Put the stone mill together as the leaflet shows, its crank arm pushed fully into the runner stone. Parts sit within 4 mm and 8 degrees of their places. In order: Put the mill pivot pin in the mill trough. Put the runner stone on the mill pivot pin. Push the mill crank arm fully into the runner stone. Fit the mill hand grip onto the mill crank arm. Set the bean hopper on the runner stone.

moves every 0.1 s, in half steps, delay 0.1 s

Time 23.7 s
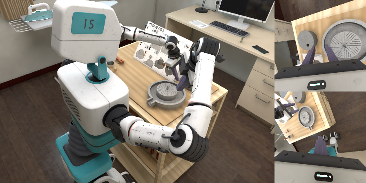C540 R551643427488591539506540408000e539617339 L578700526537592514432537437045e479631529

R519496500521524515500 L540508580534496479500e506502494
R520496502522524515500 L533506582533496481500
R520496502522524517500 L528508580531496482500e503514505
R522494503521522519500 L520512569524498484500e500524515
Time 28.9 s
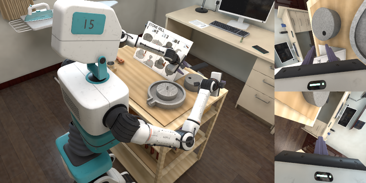C540 R636694506563544564511413549000e560699403 L590707554554571546446571455045e481640531

R459534544496518532500e505460545
R452534541496518532500e503458545
R448534538495518530500e501458544
R451530531494516525500e501460538
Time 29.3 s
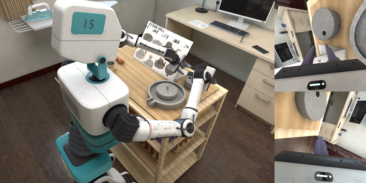C540 R625703517558563553541422547000e561689417 L590707554554571546446571455045e481640531

R459524523494514519500e499466529
R471516514496510513500e498476520
R481510507498506508500e500486508
R493506502499502504500e503488503
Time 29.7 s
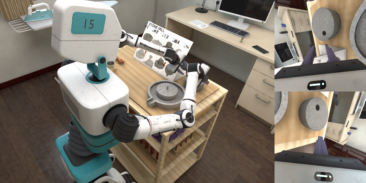C540 R618707521555570546553429545000e561684421 L590707554554571546446571455045e481640531

R499502502e504490499
hold
hold
hold
hold
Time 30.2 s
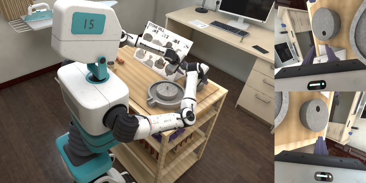C540 R618707521554571546554429546000e562682421 L590707554554571545446571455045e481640531

R497498501502496501500
R495496509503490499500
R491494516504484499500e506498487
R485488522507478498500e511494478
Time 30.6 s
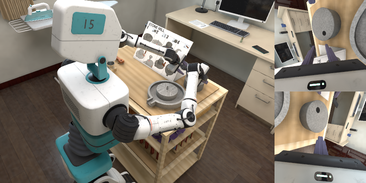C540 R617706523551569551550428548000e562682420 L590707554554571545446571455045e481640531

R478482524512472495500e517494474
R473478527514466494500e517496465
R466472527517462493500e518494462
R459462525521460492500e518494455
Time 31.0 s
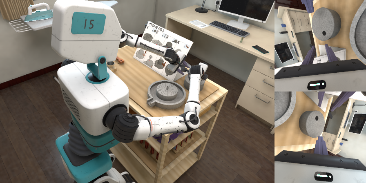C540 R612702528541563566537422551000e565681415 L590707554554571545446571455045e481640531

R454456519526458491500e518496449
R452450512530460492500e518492443
R453440502534464492500e518488436
R457432489538468491500e516488434
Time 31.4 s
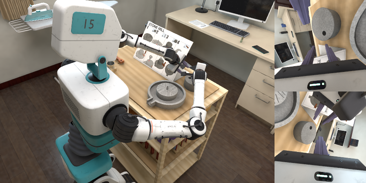C540 R601690532520541589514409539000e570679400 L590707554554571545446571455045e481640531

R467428477540476492500e513488433
R483424466542486492500e509488432
R500424452542494494500e505488430
R521430439539504495500e501488429
